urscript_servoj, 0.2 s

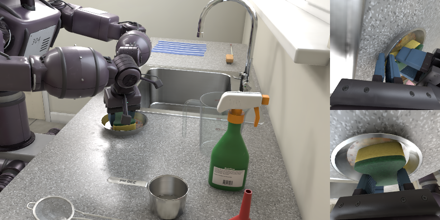R joints 80 84 -57 102 -70 82 94, 637 -324 936, -18 29 -94, -85 -52 0, 44. L joints 106 17 -71 79 -102 56 -86, 640 -264 935, 9 -57 -82, 15 -80 58, 7. Torso joints 140. Camera 888 -1165 1362, -13 90 -41, 99 16 4
servoj([1.3974, 1.4580, -0.9972, 1.7724, -1.2160, 1.4384, 1.6419]) # right
rq_move(135) # right
servoj([1.8454, 0.2971, -1.2426, 1.3735, -1.7722, 0.9764, -1.5044]) # left
rq_move(236) # left
set_torso([0.140])

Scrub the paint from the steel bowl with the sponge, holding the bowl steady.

servoj([1.3639, 1.5078, -0.9902, 1.8098, -1.2011, 1.3681, 1.7607]) # right
rq_move(142) # right
servoj([1.8470, 0.2951, -1.2413, 1.3668, -1.7697, 0.9778, -1.5079]) # left
rq_move(237) # left
